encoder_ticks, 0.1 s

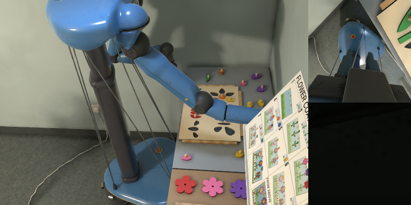R joints 22 38 49 0 -87 -8, 602 -431 25, -1 0 -100, -26 -97 0, 11. L joints -22 -33 139 0 -106 49, 222 160 73, 0 0 -100, 46 -89 0, 35. Torso joints 665. Base. Camera 133 -1282 1185, -1 76 -65, 99 -9 -13
2302,2475,2607,2046,1059,1962,11,1801,1676,3627,2046,843,2603,35,665,0,0,2048

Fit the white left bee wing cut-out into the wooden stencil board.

2302,2471,2626,2046,1045,1962,1,1801,1676,3627,2046,844,2603,34,665,0,0,2048
